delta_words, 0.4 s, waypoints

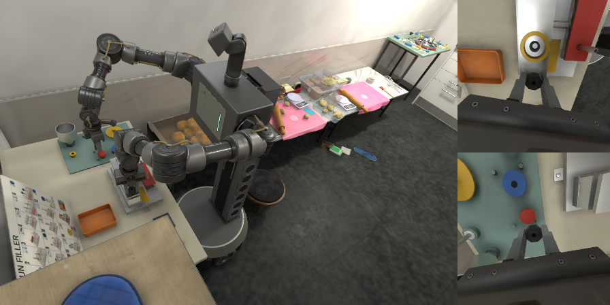R -451 1018 937, 0 100 0, 60 0 -80, 30. L -238 998 700, 1 100 0, 92 -1 38, 29. Base. Camera 1118, 12 71 70, 99 -17 0

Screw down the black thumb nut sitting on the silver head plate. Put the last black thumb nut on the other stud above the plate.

R right 29 up 16 near 21 ccw 18 close 29 L right 0 close 29 B500500500
